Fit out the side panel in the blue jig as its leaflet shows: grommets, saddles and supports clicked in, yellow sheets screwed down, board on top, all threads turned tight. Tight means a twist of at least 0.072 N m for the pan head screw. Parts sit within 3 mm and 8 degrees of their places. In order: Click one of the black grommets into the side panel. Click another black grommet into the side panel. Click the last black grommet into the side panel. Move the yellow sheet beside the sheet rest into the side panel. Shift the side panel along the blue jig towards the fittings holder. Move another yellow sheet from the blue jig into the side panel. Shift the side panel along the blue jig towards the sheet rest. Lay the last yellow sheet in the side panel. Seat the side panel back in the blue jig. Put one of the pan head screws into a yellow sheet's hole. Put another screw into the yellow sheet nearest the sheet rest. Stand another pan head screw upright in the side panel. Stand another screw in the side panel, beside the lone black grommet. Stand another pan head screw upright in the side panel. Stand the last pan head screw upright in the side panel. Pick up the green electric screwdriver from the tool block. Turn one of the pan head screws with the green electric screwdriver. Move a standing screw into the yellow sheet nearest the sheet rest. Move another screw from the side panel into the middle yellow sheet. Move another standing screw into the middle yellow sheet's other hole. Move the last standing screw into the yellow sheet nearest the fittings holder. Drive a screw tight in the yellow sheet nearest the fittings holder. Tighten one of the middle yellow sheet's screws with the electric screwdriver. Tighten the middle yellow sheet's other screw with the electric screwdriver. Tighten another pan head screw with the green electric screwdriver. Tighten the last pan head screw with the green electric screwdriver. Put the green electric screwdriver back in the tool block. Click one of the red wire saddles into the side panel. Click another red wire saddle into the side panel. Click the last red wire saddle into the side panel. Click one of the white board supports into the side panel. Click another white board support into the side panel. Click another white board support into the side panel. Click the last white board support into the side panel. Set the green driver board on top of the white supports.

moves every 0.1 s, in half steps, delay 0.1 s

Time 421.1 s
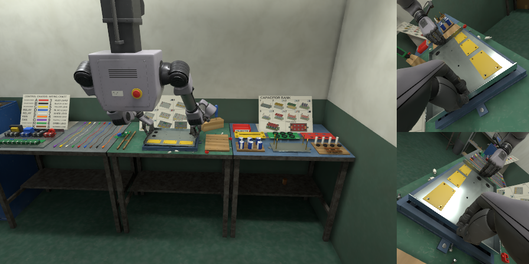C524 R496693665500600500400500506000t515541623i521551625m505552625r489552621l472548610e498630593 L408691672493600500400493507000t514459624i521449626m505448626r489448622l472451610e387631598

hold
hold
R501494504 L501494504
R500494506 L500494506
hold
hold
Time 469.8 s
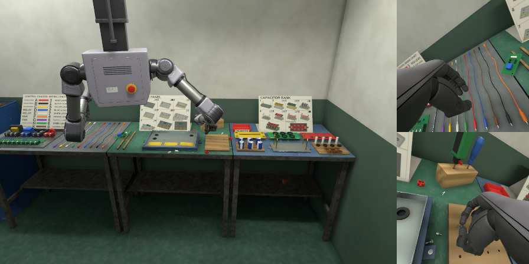C524 R516692669486599505550503586000t515537608i522555609m505544568r488541561l473539555e520618567 L307651658500600500519500402018t515470624i522437625m505436625r488437622l468435609e330643567

R413498430494486469500
R415504430491486471500t501503499i500497498r500500499
R418514433492486469500
R426524441493486471500m500500499
R452536461496492484500
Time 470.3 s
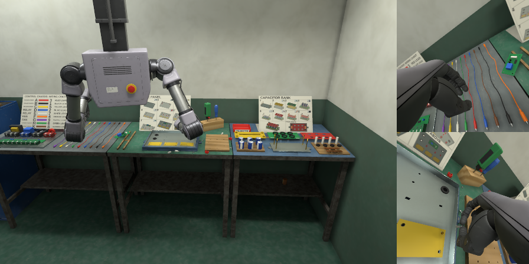C524 R496691651513599499540496592000t516537608i522555609m505544568r488541560l473539555e489632547 L307651657500600500519500402018t515470624i522437625m505436625r488437622l468435609e330643567

R478544482497496495500
R495534495
R498518499500500500500
R500508500
hold
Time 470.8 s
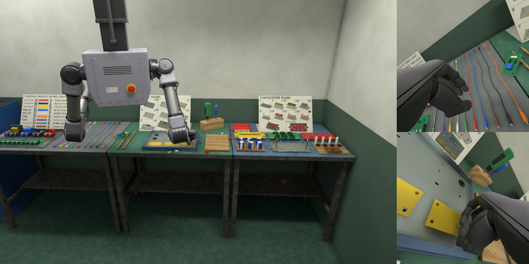C524 R487700644524597497534494594000t516537608i522555609m505544567r488541560l473539555e475635543 L307651658500600500519500402018t515470624i522437625m505436625r488437622l468435609e330643567

hold
hold
hold
R501492498501500498500
R503486497498500493500
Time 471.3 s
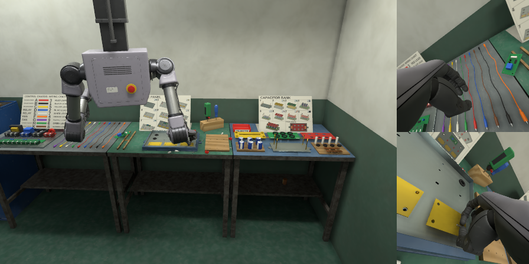C524 R488700644523597497534494594000t516537608i522555609m505544567r488541560l473539555e475635543 L307651658500600500519500402018t515470624i522437625m505436625r488437622l468435609e330643567

R508490492494498484500
R511496490490498477500
R511502490490498477500
R510506492492498481500
R509506496495498488500
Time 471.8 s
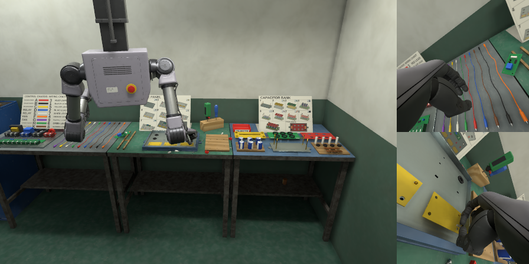C524 R490698642538592492532495595000t516537608i522555609m505544567r488541560l473539555e472636544 L307651658500600500519500402018t515470624i522437625m505436625r488437622l468435609e330643567

R507506498
R506504500
R506504500
R504504501
R500502500501500496500
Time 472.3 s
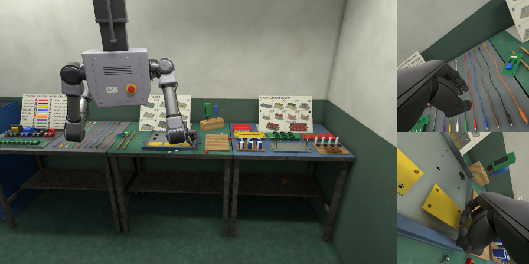C524 R493699641543590490531496595000t516537608i522555609m505544567r488541560l473539555e472636544 L307651657500600500519500402018t515470624i522437625m505436625r488437622l468435609e330643567

R498500499500498484500
R496502501497498470500
R494502500497496464500
R496502501498494462500
R498504499499496465500
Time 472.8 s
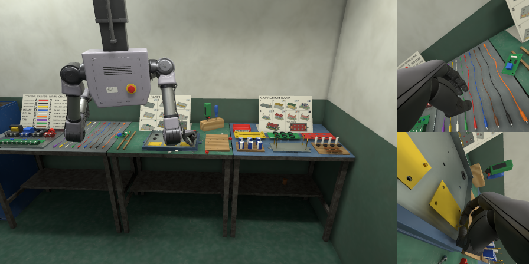C524 R493699641559580490528491596000t516537608i522555609m505544567r488541560l473539555e466638546 L307651658500600500519500402018t515470624i522437625m505436625r488437622l468435609e330643567

R498504499499496471500
R496502499498498483500
hold
R498500501
R496500501
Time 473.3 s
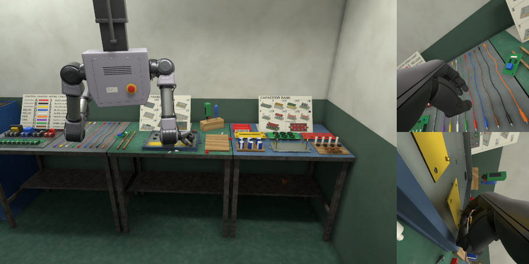C524 R492699641575565491523487596000t516537608i522555609m505544567r488541560l473539555e462639548 L307651658500600500519500402018t515470624i522437625m505436625r488437622l468435609e330643567

R494500500
R494502500t501502499i500498499m500500501
R494502500t500501500i500499500
Rt500499500i500501500m500500499
R498500499t500497500i501504500m500500501r500499502l500500501
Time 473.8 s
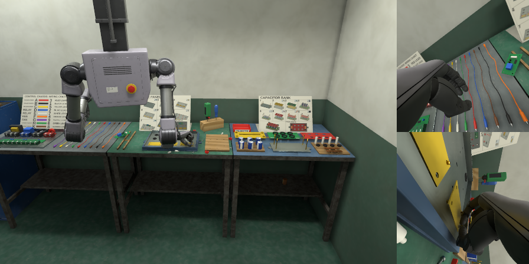C524 R491699641575565491523487596000t516538608i522554609m505544568r488541560l473539555e461639548 L307651658500600500519500402018t515470624i522437625m505436625r488437622l468435609e330643567

R500500500t500494500i501507500m500500504r500499504l500499503
R500498500m500500506r500499505l500499504
R499496502i500503501
R500490500501500502500m500500503r500500502l500500502
R502484501502500507500r500500501
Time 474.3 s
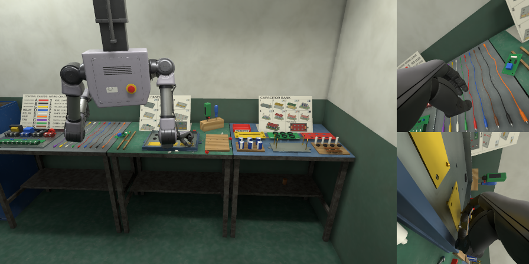C524 R491699642575565491523487596005t516532608i522561609m505544572r489540564l473538558e461639548 L307651657500600500519500402018t515470624i522437625m505436625r488437622l468435609e330643567

R507482498505500520500
R509486498508502531500
R509488496510502534500
R509488496509502536500
R511490497509502536500
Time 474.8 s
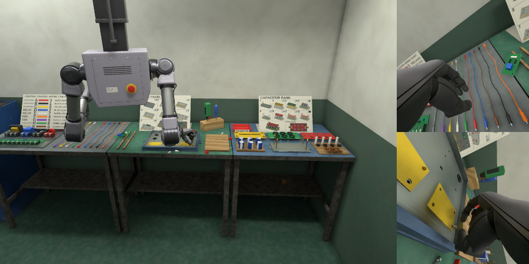C524 R492696641560580495527486595006t516531608i522561610m505544574r489540566l473538559e466637543 L307651658500600500519500402018t515470624i522437625m505436625r488437622l468435609e330643567

R511492497509502536500
R511492497509502536500
R509494496510502534500
R507496498505502522500
hold
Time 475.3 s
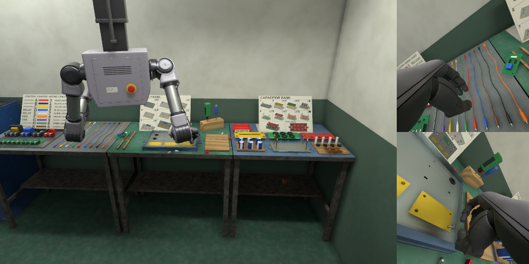C524 R493694640529596502533488594006t516531608i522561610m505544574r489540566l473538559e482630538 L307651658500600500519500402018t515470624i522437625m505436625r488437622l468435609e329643567

hold
hold
R501512504493496504500t500499500i500501500
R498524508487494509500
R498524508490496508500
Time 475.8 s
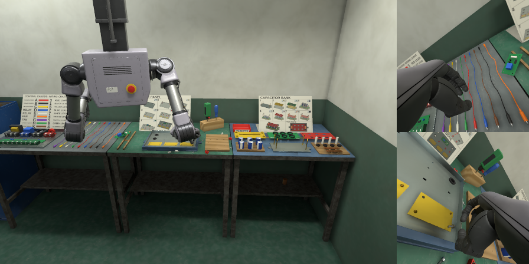C524 R493695641524597500533492594006t516531608i522561610m505544574r489540566l473538559e485630539 L307651657500600500519500402018t515470624i522437625m505436625r488437622l468435609e330643567

R499520502493498504500
R500518500
R500516500
hold
R500502500
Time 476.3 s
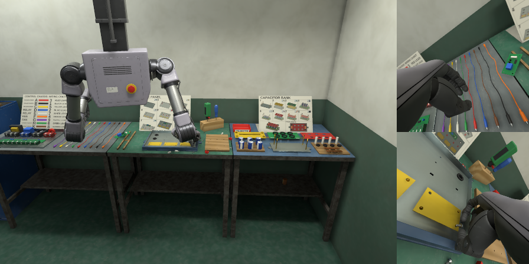C524 R493701641521598495531498595007t516531608i522562610m505544574r489540566l473538559e485632543 L307651658500600500519500402018t515470624i522437625m505436625r488437622l468435609e330643567

hold
Rt500504500i500496500
Rt500505500i500495500
Ri500495500
Rt500503500i500495500
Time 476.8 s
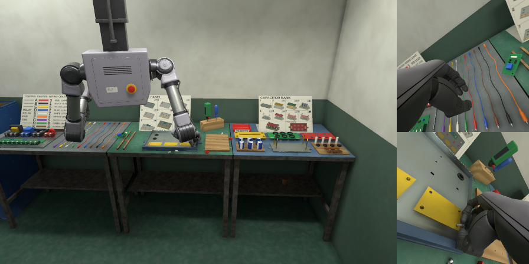C524 R493701641521598495531498595003t516534608i522559610m505544574r489540566l473538559e485632543 L307651658500600500519500402018t515470624i522437625m505436625r488437622l468435609e330643567

Rt500502500i500495500
Rt500502500i500495500
Rt500499500i500499500
Rt500502499i500498498m500500498r500500499l500500499
Rm500500497r500500497l500500497
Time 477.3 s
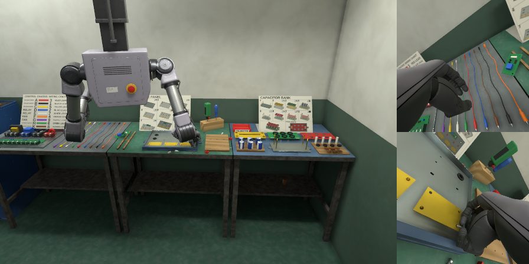C524 R493701642521598495531498595000t516536609i521554610m505544574r489540566l473538559e485632543 L307651658500600500519500402018t515470624i522437625m505436625r488437622l468435609e330643567

Rt501504498i500497498m500500497
Rm500500497r500500497
Rm500500497r500501497l500501498
Rt501503499m500500497
R498494501
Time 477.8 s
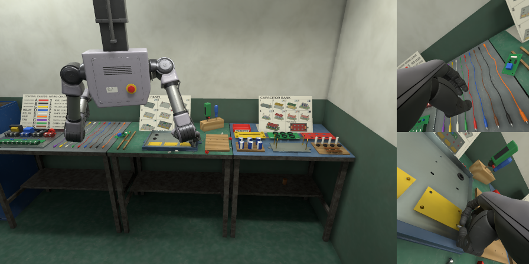C524 R493701641521598495531498595000t515536608i521554610m505544570r489540562l473538556e485632543 L307651658500600500519500402018t515470624i522437625m505436625r488437622l468435609e330643567

R496484501
R484484506501502502500
R466492512504504509500
R450498518505504512500
R445500519505504514500
